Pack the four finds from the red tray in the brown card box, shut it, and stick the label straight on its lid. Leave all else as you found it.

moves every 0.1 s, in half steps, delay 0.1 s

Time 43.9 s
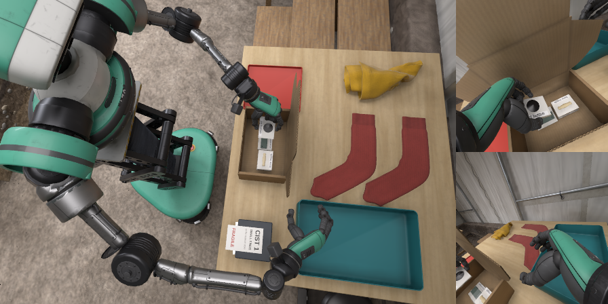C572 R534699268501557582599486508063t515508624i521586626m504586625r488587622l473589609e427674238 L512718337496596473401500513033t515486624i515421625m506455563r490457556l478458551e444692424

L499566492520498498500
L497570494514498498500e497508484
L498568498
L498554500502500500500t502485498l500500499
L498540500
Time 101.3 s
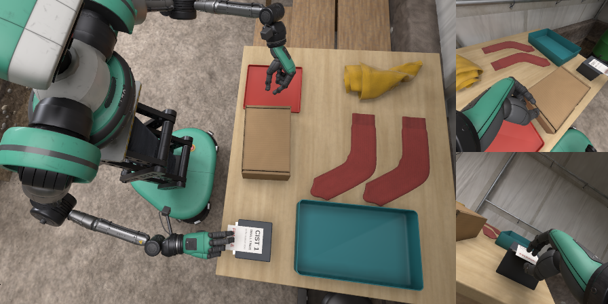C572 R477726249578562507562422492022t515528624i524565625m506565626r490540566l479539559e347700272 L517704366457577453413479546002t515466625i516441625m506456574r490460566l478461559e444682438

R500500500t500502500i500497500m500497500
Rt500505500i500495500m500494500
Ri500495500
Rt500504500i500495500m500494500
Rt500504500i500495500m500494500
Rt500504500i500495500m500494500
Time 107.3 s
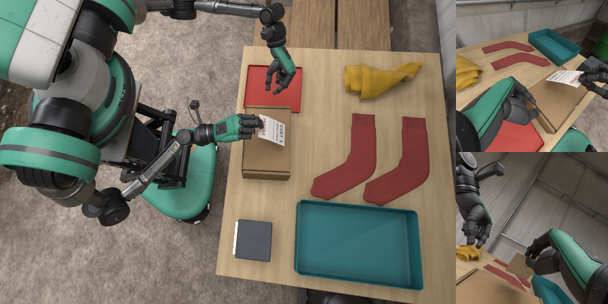C572 R504697330588546511547412493000t515540624i524551624m506551625r490543556l478542551e384712274 L517704365457577453414479546002t515466625i516441625m506456574r490460566l478461559e445682437

R496536501501500492500 L513504435500510500500
R498534498501500494500 L517506416502514500500
R496530499501500496500 L518508405502516500500
R494528501499500496500 L515508404500516500500
R492526501499500496500 L514512408500514498500
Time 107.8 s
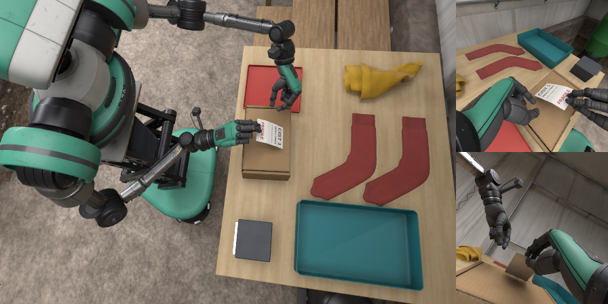C572 R503705330591540511541409491000t515540624i524551624m506551625r490543556l478542551e384711272 L521706346451577459420479556003t515466625i516441625m506456574r490460566l478461559e455682421

R490524500499500496500 L512520417500512498500
R488524500499500496500 L502538443500508498500
R488522502499500496500t500510497i498492497m500495498 L491554473500504500500
R492524503 L489556494
R494520501 L490546502
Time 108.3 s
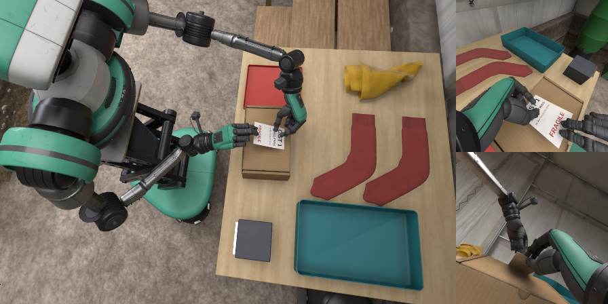C572 R501711331592536511537408492000t515540624i523550624m506551626r490543556l478542551e384711269 L521715331448577463425479562003t515466625i516441625m506456574r490460566l478461559e458683410

R498512500 L494536501
L496530501
R500500500 L498518500
hold
Rt500512496m499494498
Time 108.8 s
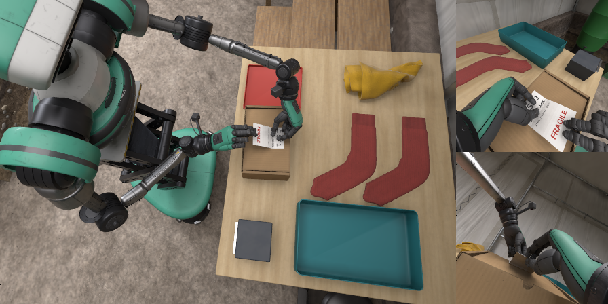C572 R500713331593536511537408492000t515539624i523550624m506551626r490543556l478542551e385711269 L520722331448577463424480562001t515466625i517444624m506456574r490460566l478461559e456685410

Li499496502
Li498495502
L498508502i498494502
Rt500510497i498495498m500496498 L498512502
Rt500503499i499498499m500499499 Li498493502e501498504
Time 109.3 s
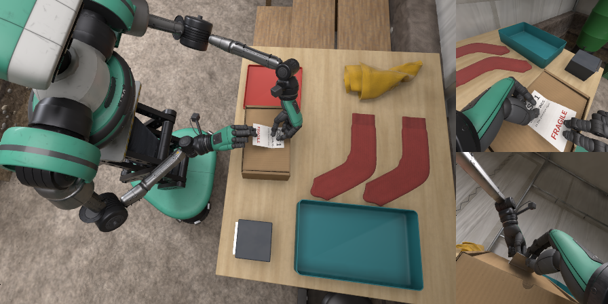C572 R500714331593536511537408492000t515539624i523550624m506550626r490543556l478542551e385711269 L520722331448577462424480562001t515466625i516444625m506456574r490460566l478461559e456685410

Rt500499500i500501500m500501500 Li498492502
Ri501501500m500501500 Li498491502
Rt500498500i501502500m500502500 Li498490502
Rt500497500i500503500m500503500 Li498489502
Rt500494500i500506500m500507500r500499501l500499501
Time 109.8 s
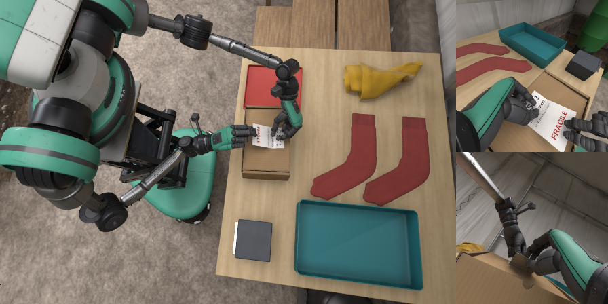C572 R500713331593536511537408492000t515537624i524552624m506552626r490543556l478542551e385711269 L520722331449577462424480562001t515466625i516444625m506456574r490460566l478461559e457685410

Rt500488500i500512501m500513500r500499502l501497503 Li497488502
Rt500484499i500514501m500514499r500498506l500499504
Rt501486499r500499504l501498504 Li497487503
Rt501490499r500499507l501499505
Rt501496499 Li497486503
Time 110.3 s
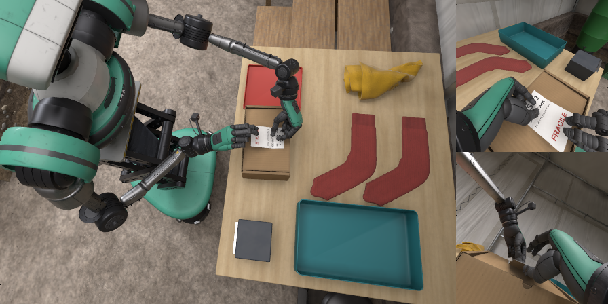C572 R500713331593536511537408492033t515519624i524567625m506568625r490541561l478539555e385711269 L520722331448577462424480562001t515466625i516443625m506456574r490460566l478461559e456685410

R498500500t501499500r500499503l500501503
R488498502t501502500r500500502l500500502 Li497485503
R478498502t501503500
R468496504t501504500 Li497484503
R462496505t501505500 L500510502502500500500i496482503
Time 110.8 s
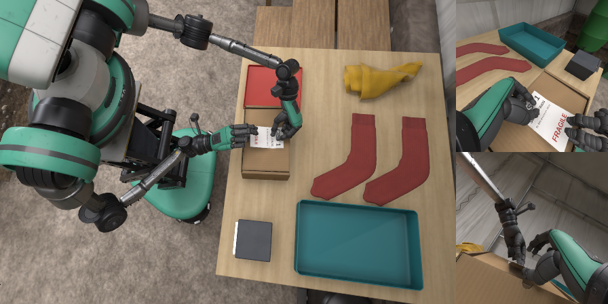C572 R498713331593536510537407492035t514518624i524568625m506569625r490540566l478539560e382710268 L520722331448577462425480563000t515466625i516445624m506456574r490460566l478461559e456685410

R466498504t500505501 Li496481503
R476498502t500505501 Li496481503
R488500502 Li496481503
Li496480503
R502502500 L502512502
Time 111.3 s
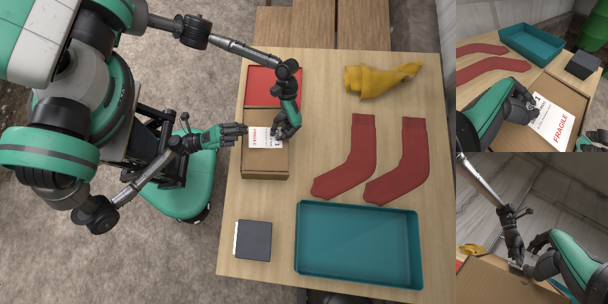C572 R491713332593536511537408492028t515525625i524568625m506569625r490541566l478539560e378710267 L520721331448577462425480563001t515466625i516443625m506456574r490460566l478461559e456685410

Li496479503
hold
Li496478503
R506502499
Li496477503
R506502499
Li495477503
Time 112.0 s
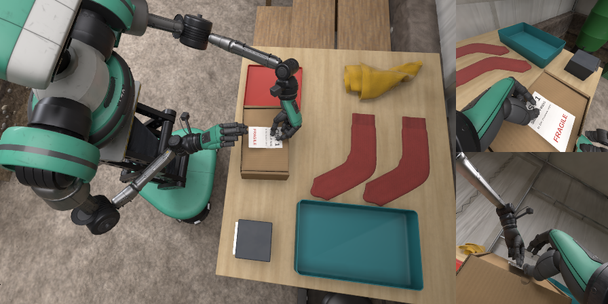C572 R491713332593536511537408492028t515525625i524568625m506569625r490541566l478539560e379710267 L520721331448577462425480563002t515466625i516443625m506456574r490460566l478461559e456685410

Li495476503
hold
R494502499501498504500
R479502498501494508500 Li495476502
R461506497502490514500
R444510496504486520500
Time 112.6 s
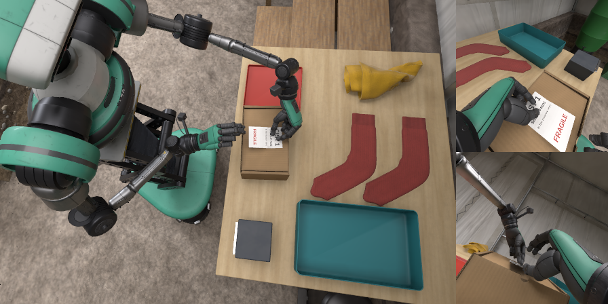C572 R487713332590541515542410493027t515525625i524568625m506569625r490541566l478539560e375708264 L520721331449577462425480563002t515466625i516441625m506456574r490460566l478461559e456685410

R444524496505482526500
R463544496503480528500
R482562499503478528500
R492572499505478528500
R500570498505482526500
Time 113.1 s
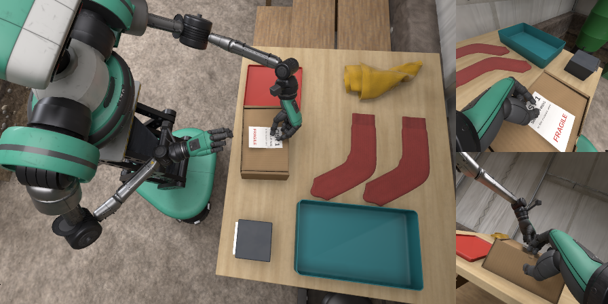C572 R477726333574559531563422500028t515525625i524568625m506569625r490541566l478539560e369703255 L520721331449577462425480563002t515466625i516441626m506456574r490460566l478461559e456685410

R508556497504486522500
R516538497502490514500 L494514501
R524518498501494508500 L482514501502498502500
R524504498 L469512499
L459514499502498502500i496481501
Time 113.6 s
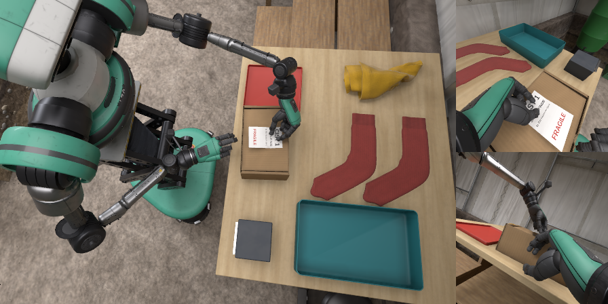C572 R480735333564566538571429504028t515525625i524568625m506569625r490541566l478539560e373704254 L518720332450577461424481562006t515466625i514433627m506456574r490460566l478461559e455686413

L453516498i497486501
L449520499i498492500
L451522501i498498500
L449524501503502508500i499505500
R504502499 L449524501i500512500
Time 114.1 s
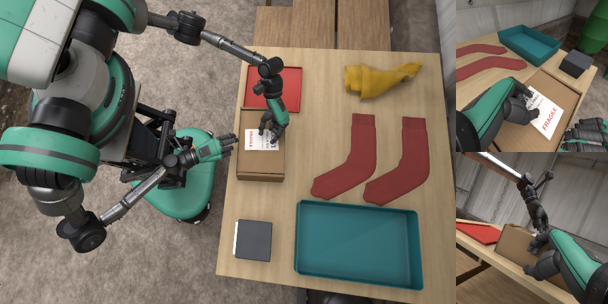C572 R480734333564566538571429504027t515525625i524568625m506567625r490541566l478539560e373704254 L508720332452578460422483561013t515466625i513419628m506456574r490460566l478461559e449690420

L447524501i501516499
Rm501502501 L452524503i501519498
L449524501i503526497
Rm500505502 L462524503i503526495
Rm500506502 L479518506i502523494
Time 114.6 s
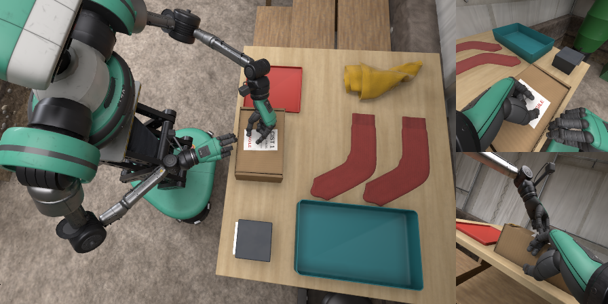C572 R480735333565566538570429504026t515525625i524568625m507565624r490541566l478539560e373704254 L499721332451578460422483561006t515466625i515434627m506456574r490460566l478461559e444692424

R498500500m499506502 L489504506i502519494
R480496502m499504501 L498474502i500502499
R462486501t500495500i500505500m499506500 L502448510t500506500i498487503
R455470500t500491500i500509500m500507499 L501432526t500512500i498479503
R464462500m500505499 L504430554t500516500i498477502
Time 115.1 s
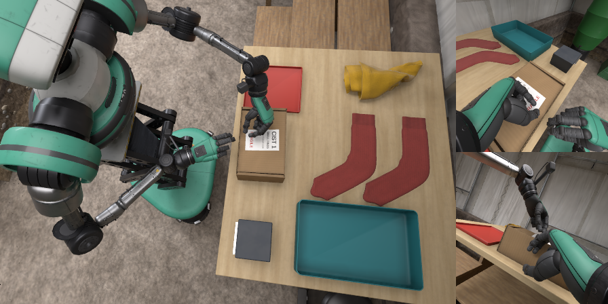C572 R474732333564566538571429504037t515521625i524573625m506575626r490541566l478539560e369702252 L498714335449577462423480561009t515471625i516438625m506456574r490460566l478461559e445690427

R484462499 L507446584
R498472498 L510458600
R502486498 L510464600i500498500
L507468584
L505476562
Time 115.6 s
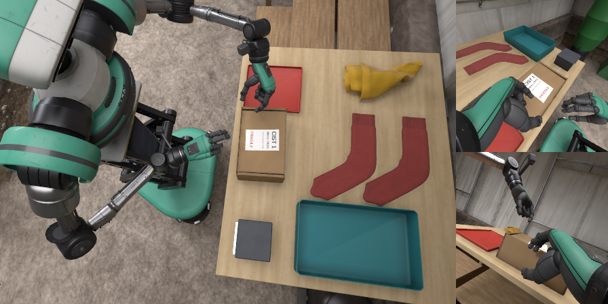C572 R472726332564567538571430504045t515517625i524577625m506577625r490541566l478539560e367700250 L500702358449577462423480561028t515483625i515423625m506456574r490460566l478461559e441684440

L502486536
hold
hold
hold
L500500500
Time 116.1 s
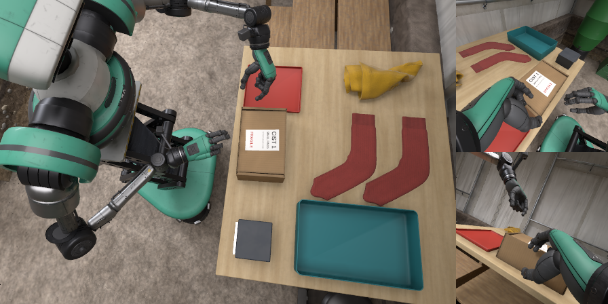C572 R472726332564567538571430504045t515517625i524577625m506577625r490541566l478539560e367700250 L500700362449577462424479561028t515483625i515423625m506456574r490460566l478461559e440682442

R498498500
R496498501
R496498501
hold
hold
hold
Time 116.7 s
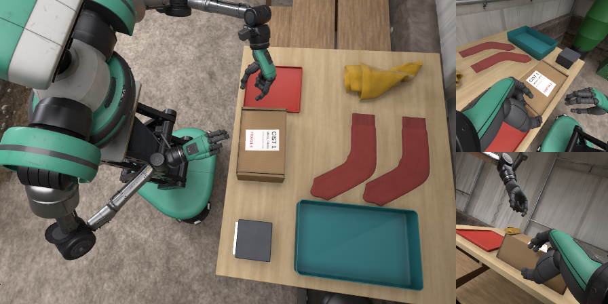C572 R471726332564567538571430504045t515517625i524577625m506577625r490541566l478539560e367700250 L500700362449577462424479561028t515483625i515423625m506456574r490460566l478461559e440682443

R496490501t500495500i500505500m500504500
R490478500t500493500i500507500m500507500
R484464501
R480456500500500498500i500503500
R482460501
R488472500
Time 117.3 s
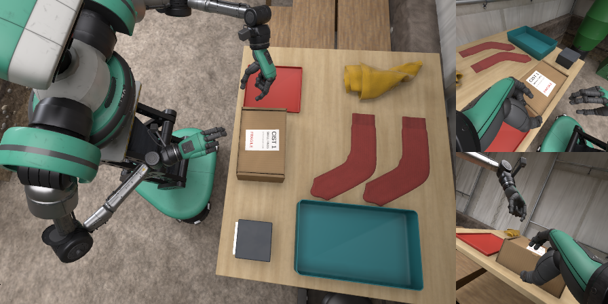C572 R468718332564566538571429504058t515510625i524584625m506584625r490541566l478539560e365697247 L500700362449577462424479561028t515483625i515423625m506456574r490460566l478461559e440682443

R494486501
hold
hold
hold
hold
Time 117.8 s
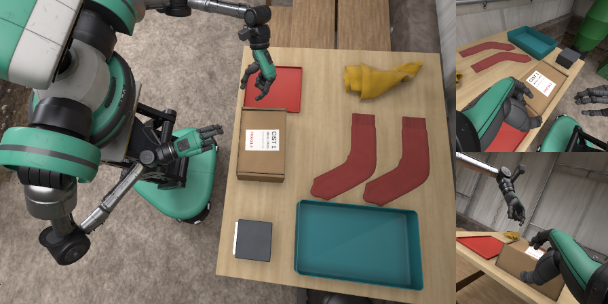C572 R467716332564566538571429504059t515510625i524584625m506584625r490541566l478539560e364697247 L500700362449577462424479561028t515483625i515423625m506456574r490460566l478461559e440682443

hold
hold
hold
hold
hold
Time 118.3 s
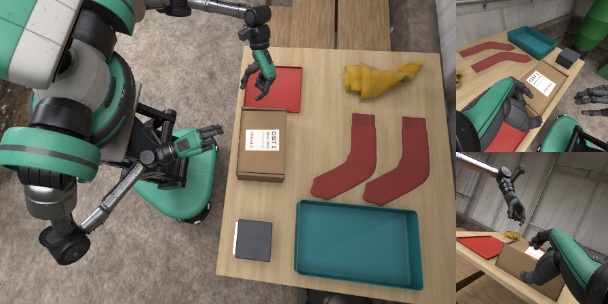C572 R467716332564566538571429504059t515510625i524584625m506584625r490541566l478539560e364697247 L500700362449577462424479561028t515483625i515423625m506456574r490460566l478461559e440682443

done
